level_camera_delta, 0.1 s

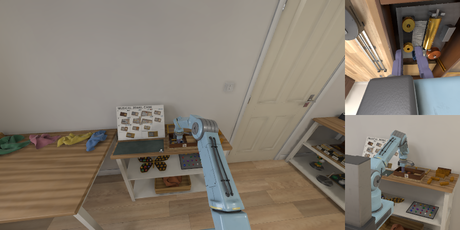R 51 681 693, 0 100 1, -25 -1 97, 25. Base. Camera 1536, 0 52 85, 100 0 0

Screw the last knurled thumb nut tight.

R505500502500447500500 B500500500
